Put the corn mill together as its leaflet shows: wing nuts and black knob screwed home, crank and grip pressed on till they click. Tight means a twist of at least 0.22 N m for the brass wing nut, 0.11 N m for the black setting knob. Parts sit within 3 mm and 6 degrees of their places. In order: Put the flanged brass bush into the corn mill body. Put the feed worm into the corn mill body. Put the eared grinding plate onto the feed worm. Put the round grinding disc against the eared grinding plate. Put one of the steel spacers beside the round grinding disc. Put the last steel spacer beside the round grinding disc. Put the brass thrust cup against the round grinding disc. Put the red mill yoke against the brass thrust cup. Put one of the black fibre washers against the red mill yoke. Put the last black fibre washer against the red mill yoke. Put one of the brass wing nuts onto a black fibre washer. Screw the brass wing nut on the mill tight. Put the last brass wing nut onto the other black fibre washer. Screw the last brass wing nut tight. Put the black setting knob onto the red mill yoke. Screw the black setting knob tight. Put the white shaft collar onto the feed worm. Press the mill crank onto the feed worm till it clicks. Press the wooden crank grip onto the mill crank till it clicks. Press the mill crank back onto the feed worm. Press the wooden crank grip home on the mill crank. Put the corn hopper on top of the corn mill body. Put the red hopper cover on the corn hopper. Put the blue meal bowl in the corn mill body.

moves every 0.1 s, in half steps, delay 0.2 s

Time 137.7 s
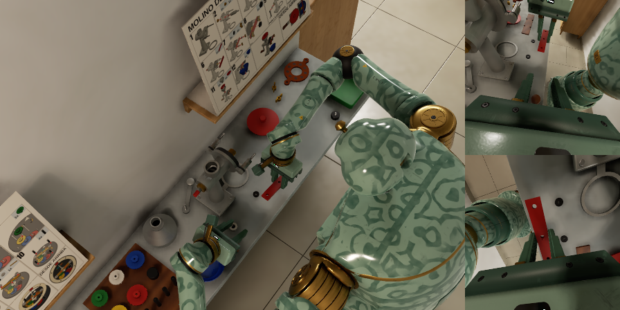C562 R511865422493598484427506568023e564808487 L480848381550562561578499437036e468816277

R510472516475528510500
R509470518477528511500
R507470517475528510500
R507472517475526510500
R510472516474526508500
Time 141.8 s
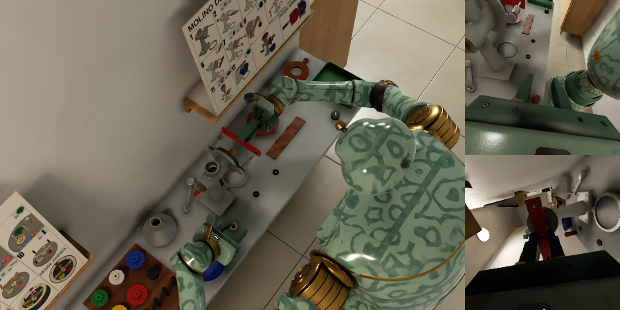C562 R482842442438502422502600501023e589842479 L480848381550562561578499437036e468816277

hold
hold
hold
R494498490
R488498483
R485498480
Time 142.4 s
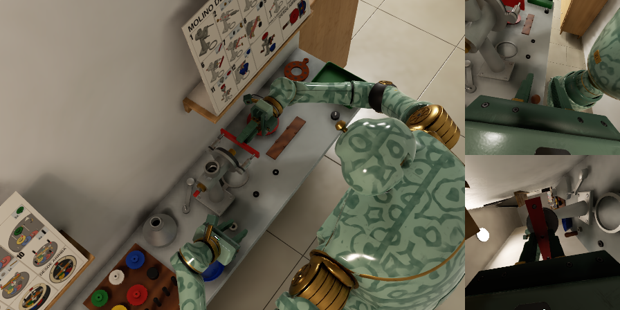C562 R482842441438502422502600501023e588842479 L480848381550562561578499437036e468816277

R486498482
R491498487
R494498490
hold
hold
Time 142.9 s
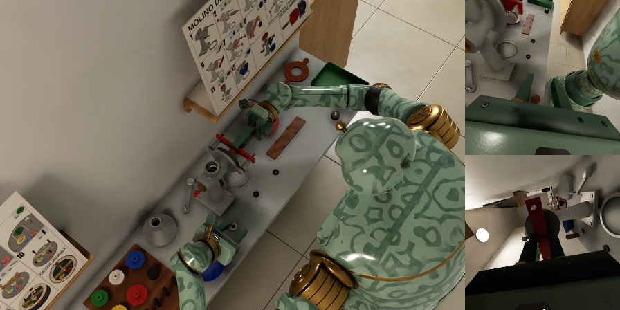C562 R478842437438502421502600501023e585843477 L480848381550562561578499437036e468816277

hold
hold
R499498497
R501500498500500500512
hold
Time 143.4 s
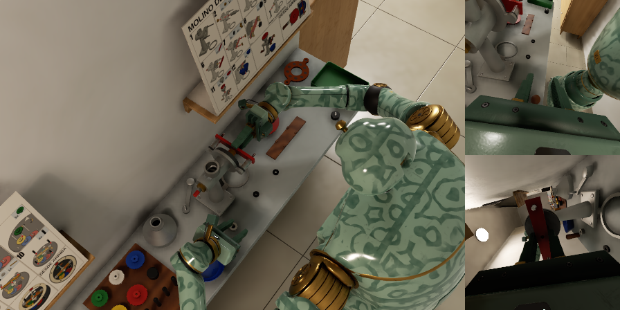C562 R478842437438502421502600501023e585843477 L480848382550562561578499437036e468816277

hold
hold
R502500501
R507498508
R513498515
R523498526
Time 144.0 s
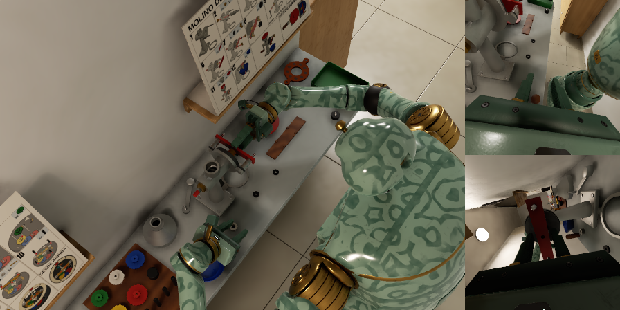C562 R478842437439502421502600501035e585843477 L480848381550562561578499437036e468816277

R528498534
R524498529
R517500519
R509500509
hold
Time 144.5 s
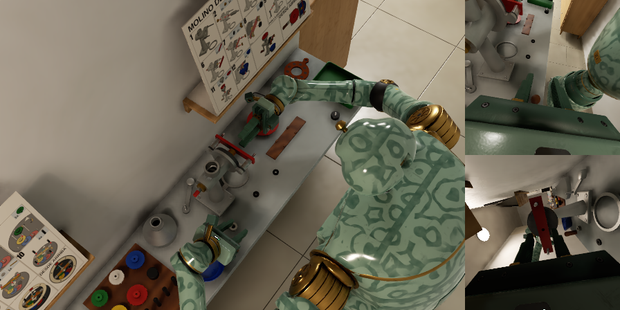C562 R484842444438502421502600501035e590842480 L480848381550562561578499437036e468816277

hold
R504508495511500496500
R511516492523498493500
R514520489529496490500
R514522489533496487500
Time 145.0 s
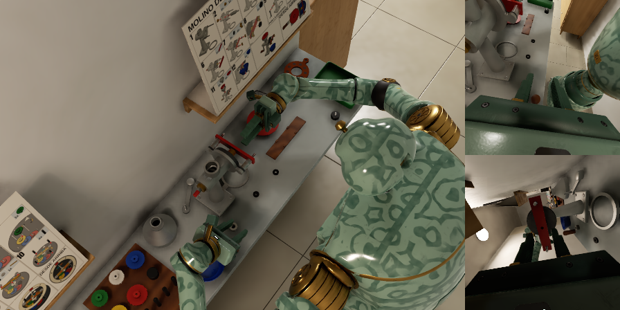C562 R485843444439507421504600506035e592840481 L480848381550562561578499437036e468816277

R516524490536496486500e503468521
R516524490536494486500
R518522491536494486500
R518522491534494485500
R518522491534494485500
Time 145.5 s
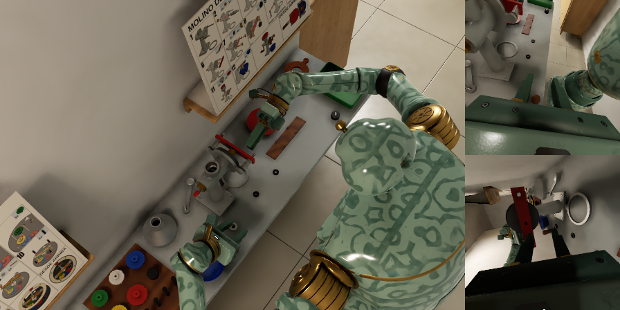C562 R489849442444535425512593534035e592833486 L480848381550562561578499437036e468816277

R518522491534492485497
R520522492534492485500
R519522493534492485500
R519522493534492485500
R520520492532490484500
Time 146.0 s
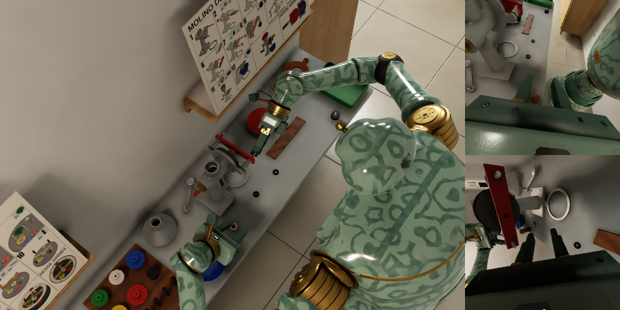C562 R494856439456566439521574564032e588822491 L480848381550562561578499437036e468816277

R520520492532490484500
R519520493532490484500
R520520494531490482500
R520518494531490482500
R520518494529488481500
